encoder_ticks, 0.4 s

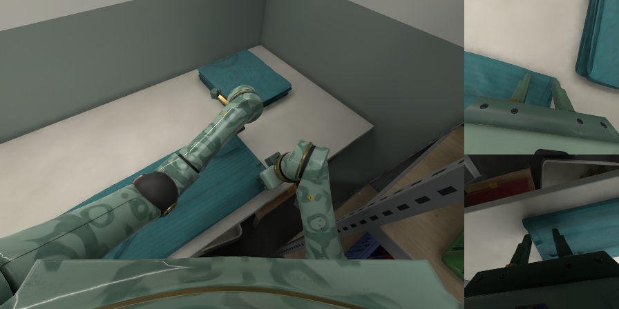R joints 3 -4 -18 127 135 129 116, 381 -103 843, 31 21 -93, -57 82 0, 42. L joints 45 -12 -40 67 29 -119 113, 563 25 844, 38 27 -88, 57 -82 0, 42. Torso joints 332. Base. Head 0 58. Camera 137 0 1353, 53 0 -85, 0 -100 0
2081,2002,1849,3491,3584,3519,3363,42,2560,1910,1593,2814,2375,694,3336,42,332,0,0,2048,2049,2709

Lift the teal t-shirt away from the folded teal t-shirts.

2074,2013,1848,3476,3619,3476,3395,42,2564,1914,1577,2786,2367,734,3333,42,332,0,0,2048,2048,2709
